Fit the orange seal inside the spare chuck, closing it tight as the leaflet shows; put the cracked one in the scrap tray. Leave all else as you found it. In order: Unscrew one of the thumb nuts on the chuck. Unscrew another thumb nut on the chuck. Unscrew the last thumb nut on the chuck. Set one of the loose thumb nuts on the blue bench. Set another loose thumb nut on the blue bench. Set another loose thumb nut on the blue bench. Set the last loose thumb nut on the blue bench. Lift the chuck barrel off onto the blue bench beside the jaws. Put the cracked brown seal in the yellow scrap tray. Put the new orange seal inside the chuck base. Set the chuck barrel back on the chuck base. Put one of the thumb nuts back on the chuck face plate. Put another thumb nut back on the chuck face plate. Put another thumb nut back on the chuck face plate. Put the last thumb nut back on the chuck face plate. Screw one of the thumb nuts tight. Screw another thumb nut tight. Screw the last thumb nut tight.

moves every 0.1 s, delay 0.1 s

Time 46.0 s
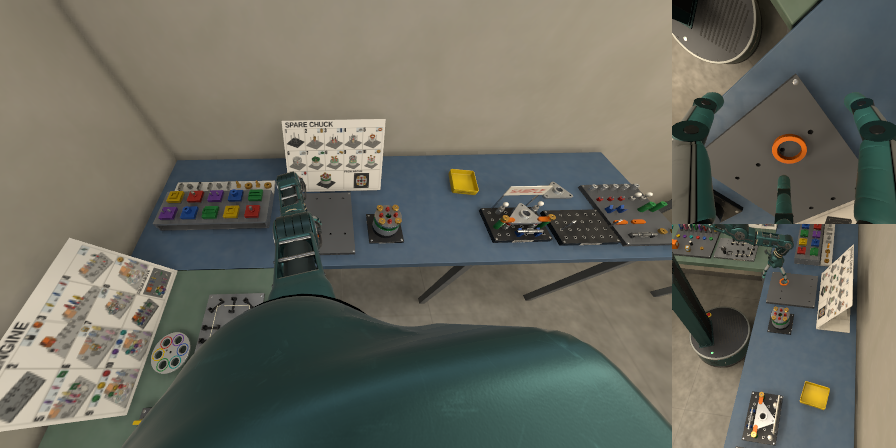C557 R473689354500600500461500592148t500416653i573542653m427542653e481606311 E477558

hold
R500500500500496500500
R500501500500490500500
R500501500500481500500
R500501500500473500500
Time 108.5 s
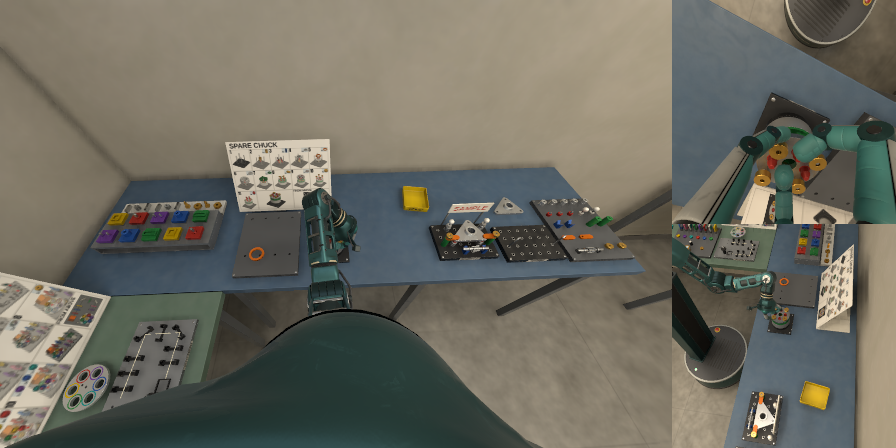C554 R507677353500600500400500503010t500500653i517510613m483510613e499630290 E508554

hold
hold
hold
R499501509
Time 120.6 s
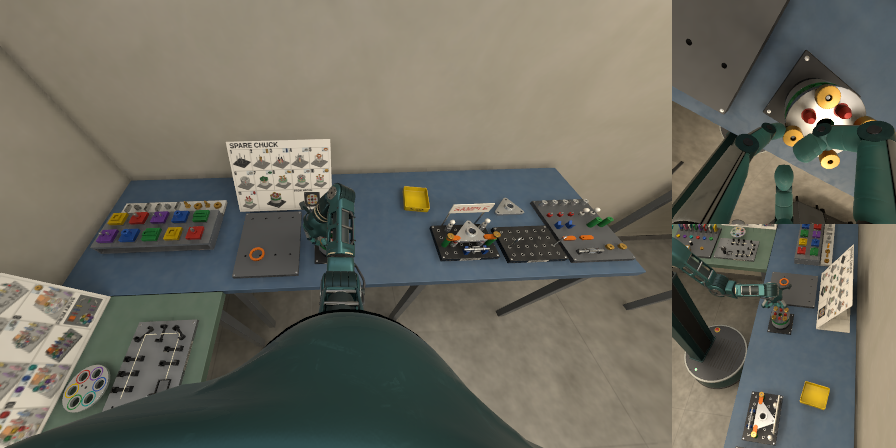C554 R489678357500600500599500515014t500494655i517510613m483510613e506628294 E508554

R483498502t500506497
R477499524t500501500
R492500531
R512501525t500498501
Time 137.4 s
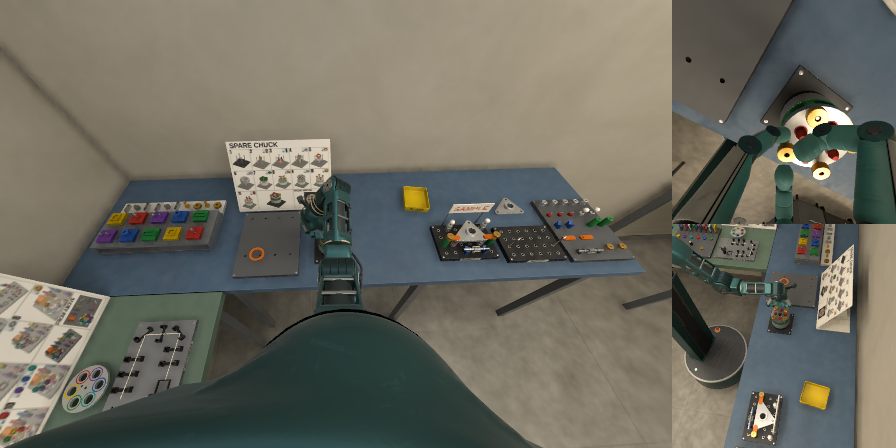C554 R487677363501600499599500514010t500500652i517510613m483510613e505623299 E508554

R501501485t500501500
R503502485
R506501487
R504500484t500507497
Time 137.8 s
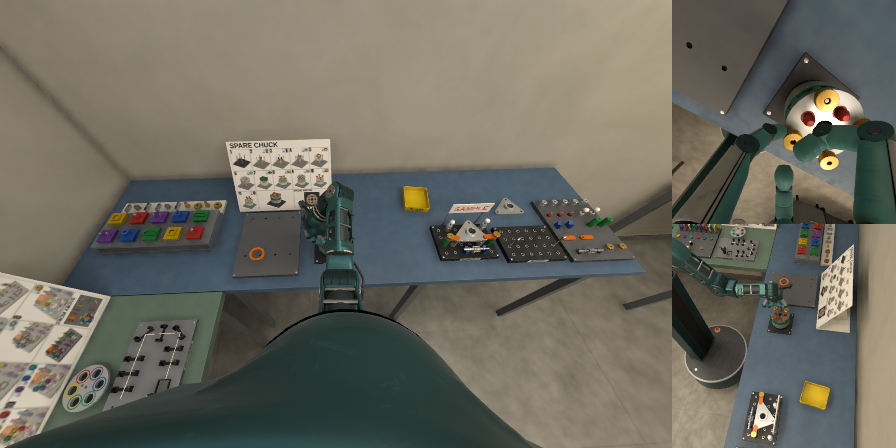C554 R489677358500600500599500514013t500495655i517510613m483510613e506627295 E508554

R496499484t500508496
R483499503t500505498
R476499524t500499500
R491499531
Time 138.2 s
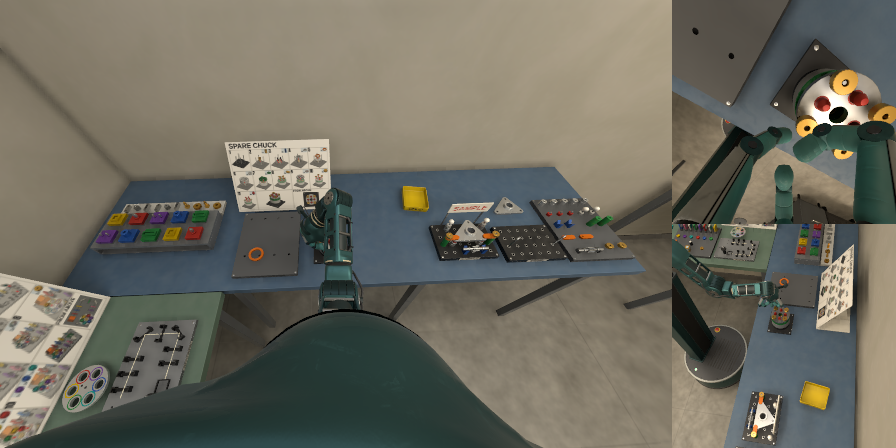C554 R485677354500600500599500514012t500503651i517510613m483510613e503630292 E508554

R511501526
R515501514
R508499504
hold
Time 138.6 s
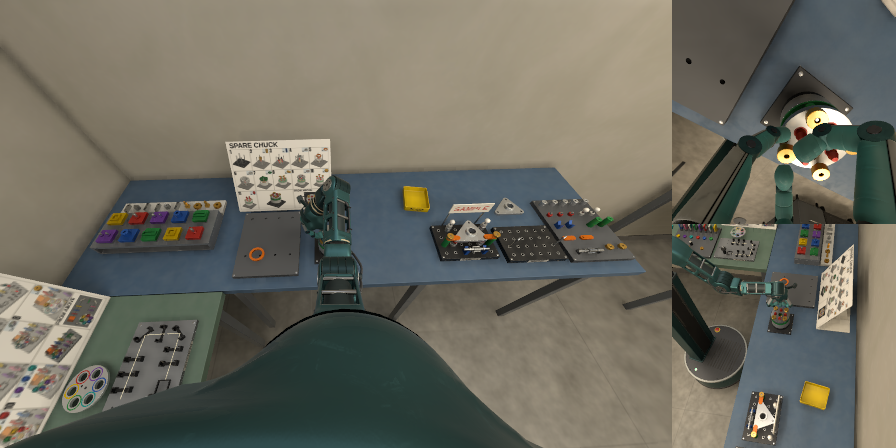C554 R486677364501600499599500514010t500500652i517510613m483510613e505622300 E508554

hold
hold
hold
R501492501
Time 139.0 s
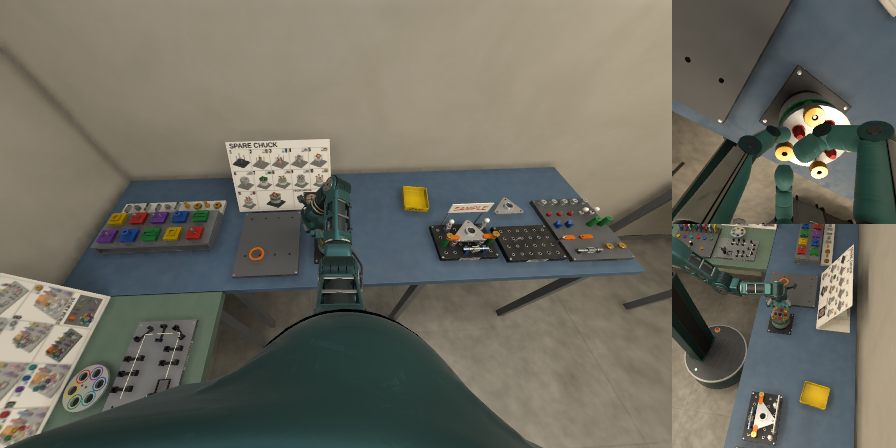C554 R486677365500600500599500514010t500500652i517510613m483510613e505622301 E508554

R502485501500502500500
R503484506500512500500
R505488512500523500500
R507493519500530500500
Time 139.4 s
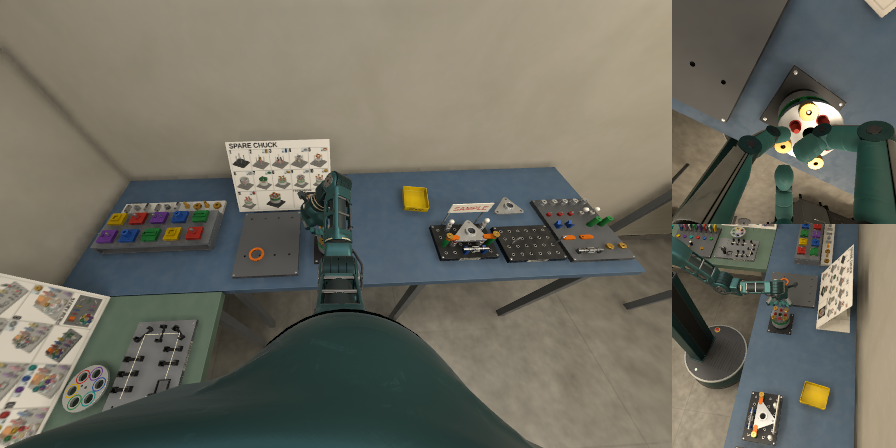C554 R487672366500600500600500507010t500500652i517510613m483510613e504621301 E508554

R509497523500533500500
R510501524501534500500
R510503523501533500500
R508507517501527500500
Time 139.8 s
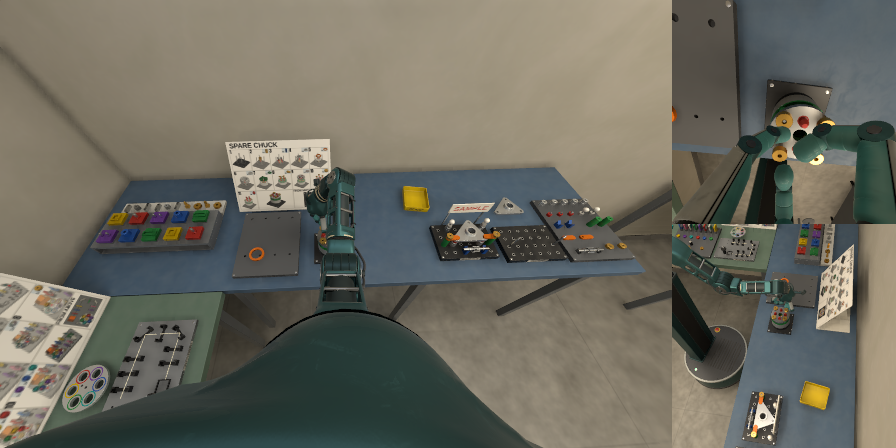C554 R490671375500600499592499460010t500500652i517510613m483510613e506620302 E508554

R505511511501521500500
R501515505501512500500
R500515502
R500509500
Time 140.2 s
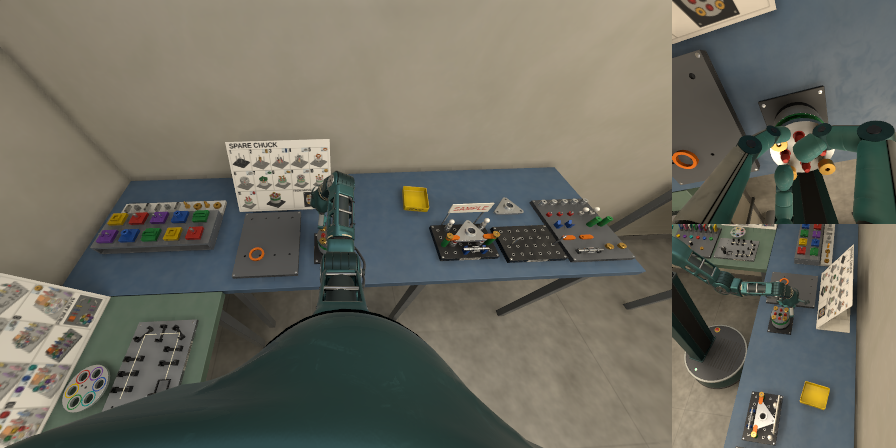C554 R493675380500600499574500433010t500500652i517510613m483510613e506620303 E508554

hold
R500500500
hold
R499500499
R496500493
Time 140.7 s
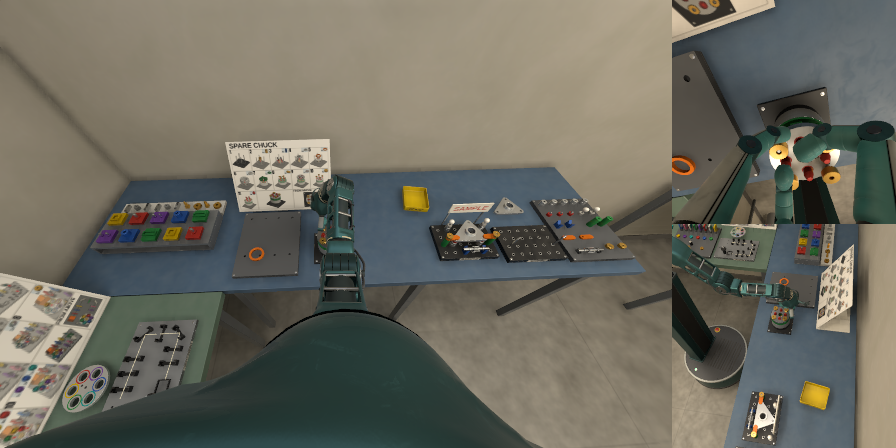C554 R493677380500600500574500433010t500500652i517510613m483510613e505620302 E508554

R492501487
R490502488
R488502490t500501500
R488502487
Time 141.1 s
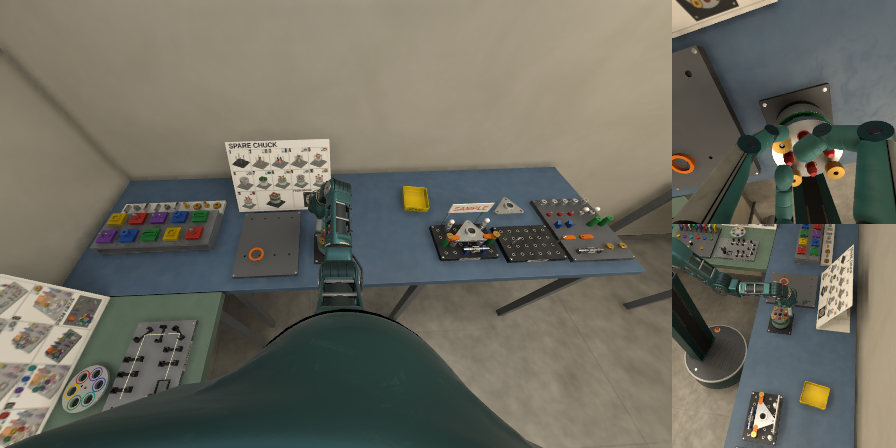C554 R490677377500600502574501433011t500498653i517510613m483510613e504623298 E508554

R489502484t500505498
R485501486t500507497
R482500495t500509496
R495498517t500504498
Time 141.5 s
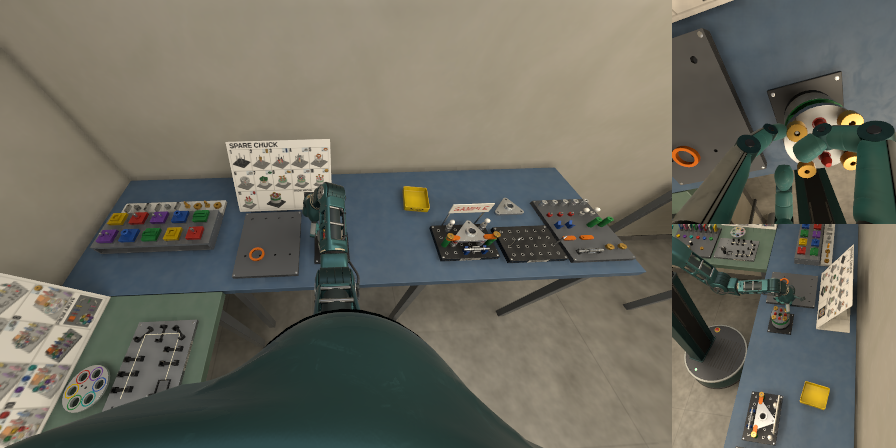C554 R485678373500600500574500433011t500498654i517510613m483510613e503626296 E508554

R512499533t500500499
R525500522t500498501
R529501500t500498501
R515501485
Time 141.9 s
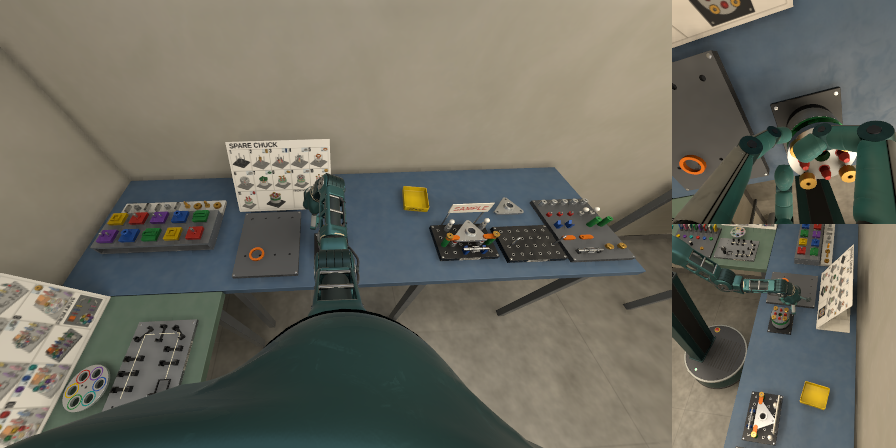C554 R488677381500600500574500433010t500501652i517510613m483510613e503619303 E508554

R498499483
R489500488
R486502491
R486503488t500504498
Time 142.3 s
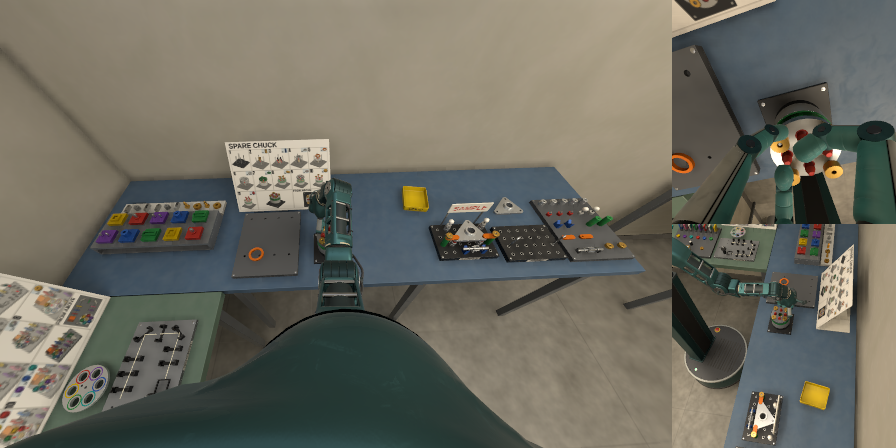C554 R491677378500600502574501433012t500496654i517510613m483510613e504624299 E508554

R488502484t500507497
R484500486t500508496
R482499494t500509495
R495498517t500504498
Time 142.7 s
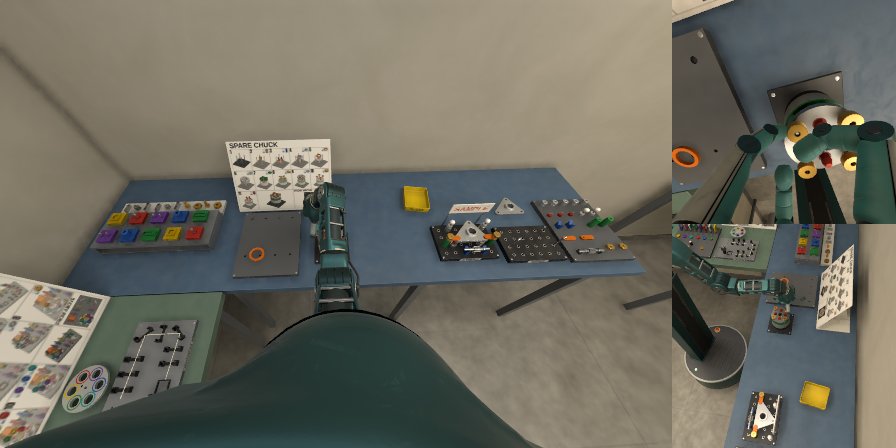C554 R485678373500600500574500433010t500499653i517510613m483510613e503626296 E508554

R512499534t500499501
R525500523
R528501500t500498501
R515501485
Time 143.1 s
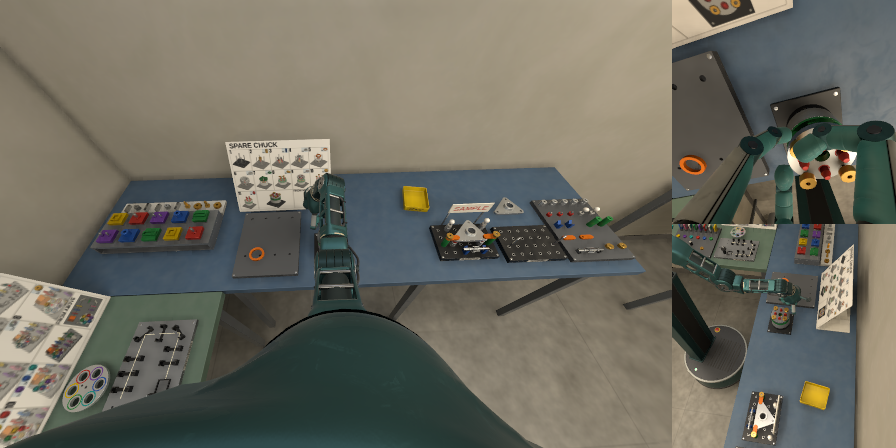C554 R488677381500600500574500433011t500501652i517510613m483510613e503619303 E508554

R499499482t500499500
R490500487
R486502491
R484503488t500504498
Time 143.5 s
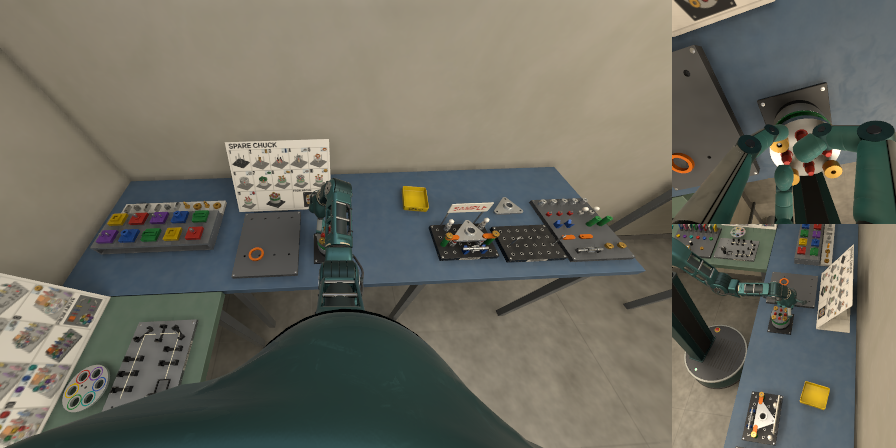C554 R491677378500600502574501433012t500497654i517510613m483510613e504624299 E508554

R486502484t500506497
R484500485
R483499494t500508496
R495498517
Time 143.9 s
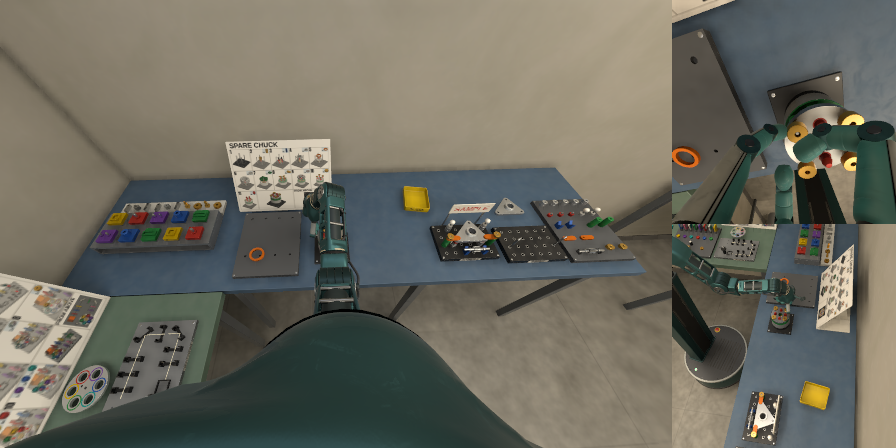C554 R486678373500600500574500433011t500499653i517510613m483510613e503626296 E508554

R512499534t500499500
R524500523t500498501
R528501500
R515501485
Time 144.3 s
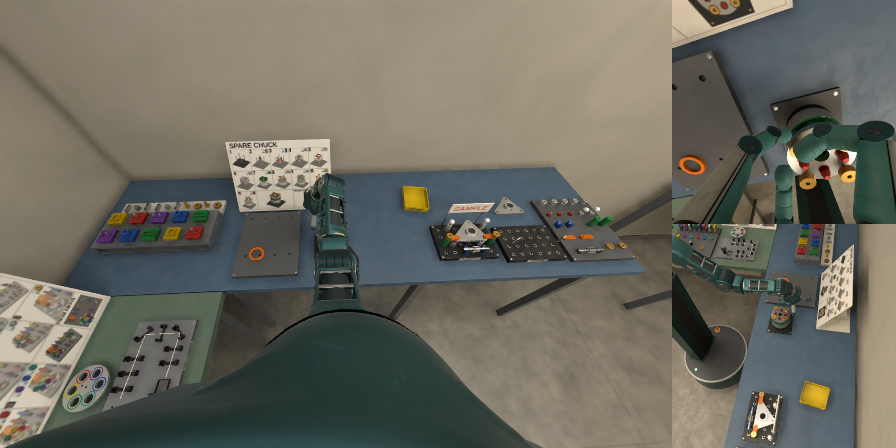C554 R488677381500600500574500433010t500501652i517510613m483510613e503619303 E508554

R498499482
R490500487
R486502491
R485503488t500505498
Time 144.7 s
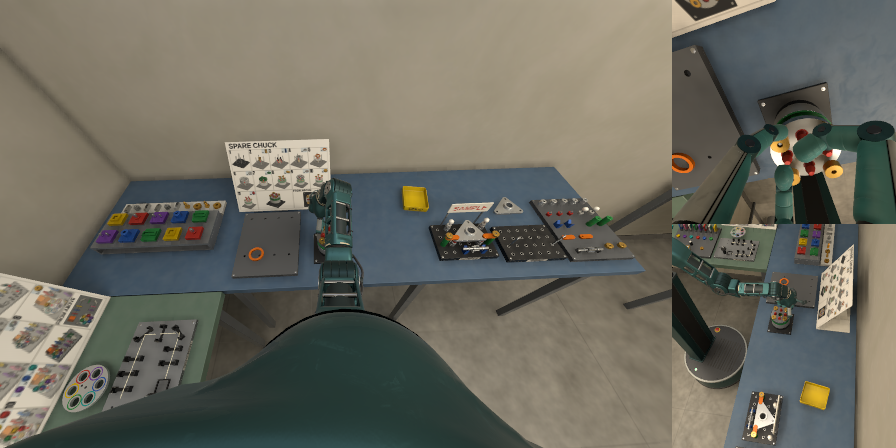C554 R491677378500600502574501433012t500496654i517510613m483510613e504624299 E508554

R487502484t500506497
R485500486t500508496
R483499495t500509496
R495498517t500504498
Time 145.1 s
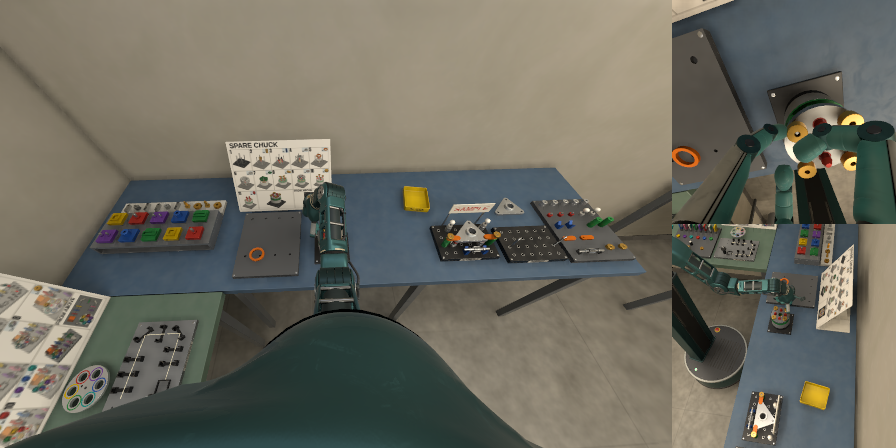C554 R486678373500600500574500433011t500499653i517510613m483510613e503626296 E508554

R511499533t500499501
R524500523
R529501501t500498501
R520500492
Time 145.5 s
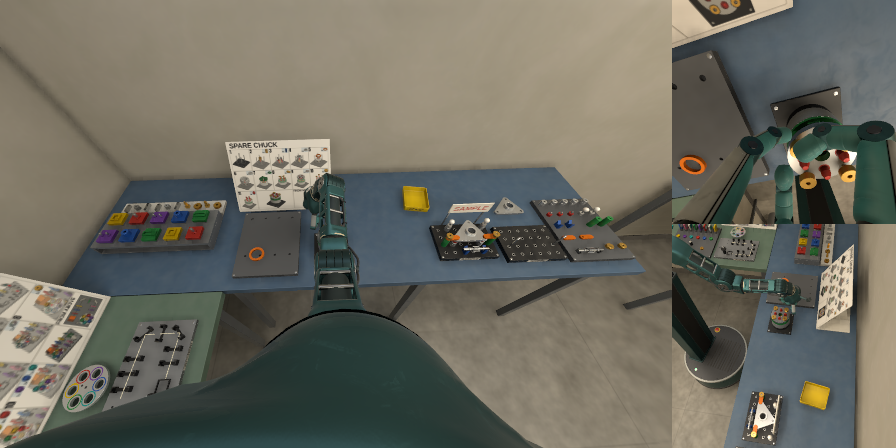C554 R488677381500600500574500433011t500501652i517510613m483510613e503619303 E508554

R507498494t500499500
hold
hold
hold
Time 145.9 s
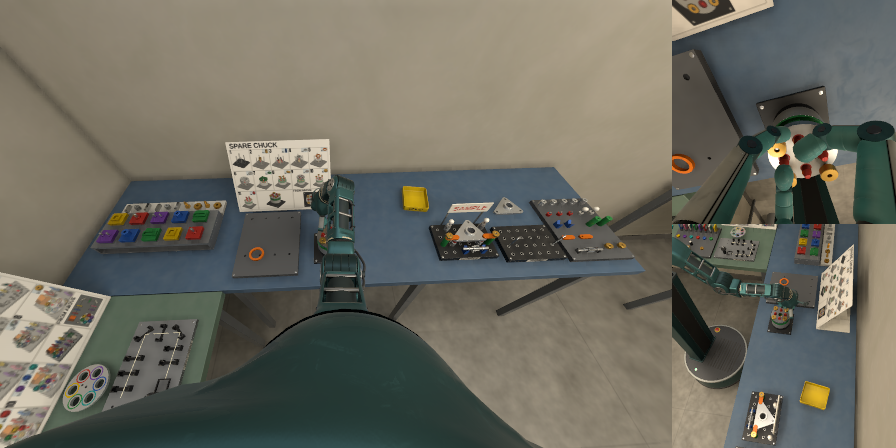C554 R493677380500600500574500433010t500500652i517510613m483510613e505621303 E508554

hold
R496500493
R491501486
R489501488
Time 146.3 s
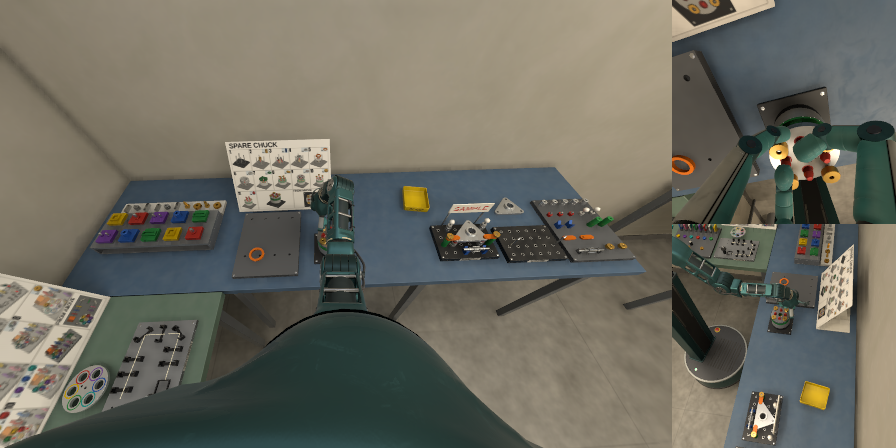C554 R492677379500600500574500433010t500500652i517510613m483510613e505622301 E508554

R487502491499500500500
R487503488t500504498
R489502485t500506497
R485500486t500507497
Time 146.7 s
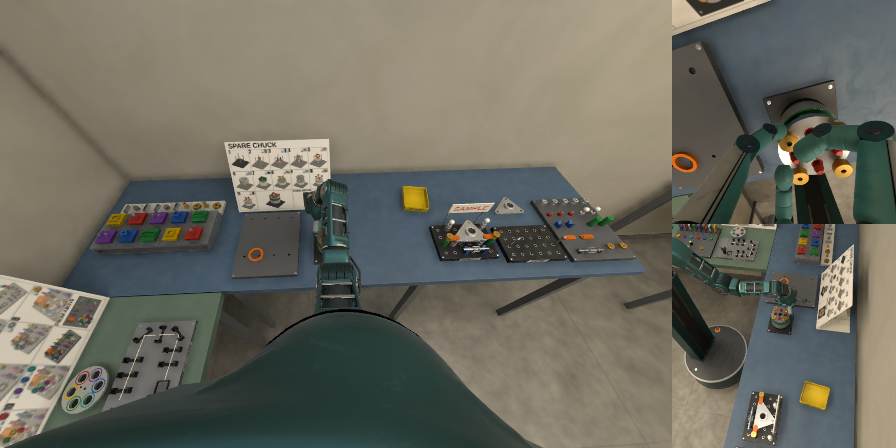C555 R488678376500600501574501433013t500495655i517510613m483510613e503624297 E508554

R483499494t500508496
R495498517t500504498
R512499534t500499500
R525499523t500498501
